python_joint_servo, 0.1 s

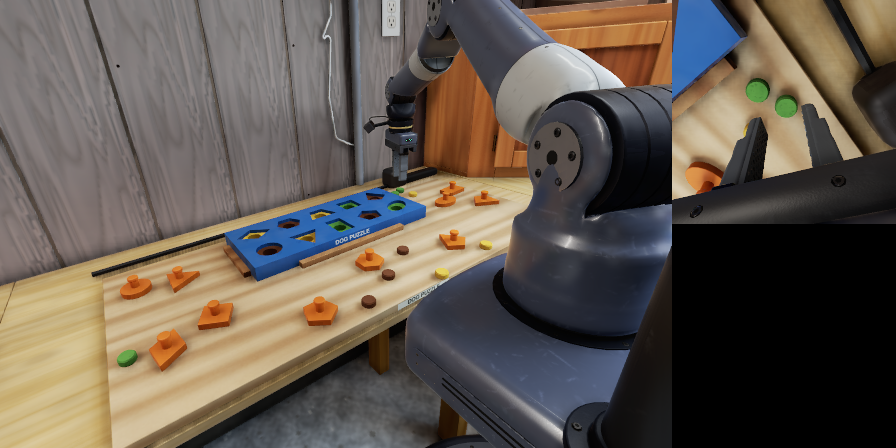R joints 24 68 43 0 70 -95, 635 -258 74, 0 1 -100, 94 -33 0, 33. Torso joints 474. Base. Camera -75 392 372, 78 -47 -42, -54 -84 -6
arm.servo_j([0.425, 1.184, 0.747, 0.008, 1.213, -1.660])
arm.gripper.move(0.033)
torso.move(0.474)
base.move(0.000, 0.000, 0.000)

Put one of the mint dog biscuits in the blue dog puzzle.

arm.servo_j([0.427, 1.193, 0.748, 0.002, 1.198, -1.791])
